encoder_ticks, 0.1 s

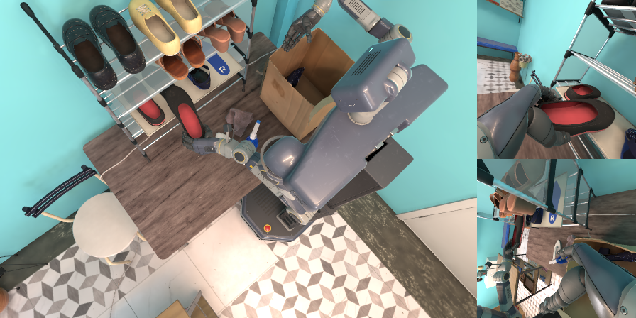R joints 70 75 -78 81 128 -93 43, 412 -224 494, -58 80 -19, 64 30 -71, 96, tips 15 -13 123, 21 104 125, 4 106 126, -13 107 122, -28 105 102. L joints 13 -28 -6 129 -33 -38 101, 422 285 368, 85 -20 -49, -24 -97 -3, 67, tips 15 -5 124, 21 -86 125, 4 -87 125, -12 -86 122, -27 -84 109. Torso joints 760. Base. Camera -4 494 1467, 20 -23 -95, -65 -76 5
2845,2901,1165,2969,3502,987,2534,96,15,-13,123,21,104,125,4,106,126,-13,107,122,-28,105,102,2199,1726,1977,3518,1677,1617,3202,67,15,-5,124,21,-86,125,4,-87,125,-12,-86,122,-27,-84,109,760,0,0,2048

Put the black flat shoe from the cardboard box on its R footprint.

2846,2901,1165,2971,3502,987,2534,96,15,-13,123,21,105,125,4,106,126,-13,107,122,-28,105,102,2233,1846,1864,3444,1563,1520,3284,52,18,-53,113,20,-59,122,4,-75,124,-12,-78,121,-27,-84,109,761,0,0,2048
